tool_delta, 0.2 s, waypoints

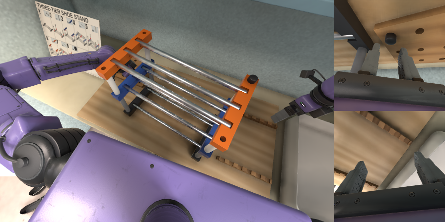R 461 458 207, 0 100 0, 96 0 28, 94. L -153 559 486, 41 87 29, -57 0 82, 38. Base. Head 20 64. Camera 632, 0 90 44, 100 0 0

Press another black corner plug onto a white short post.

R500500500 L502500503 B500500500
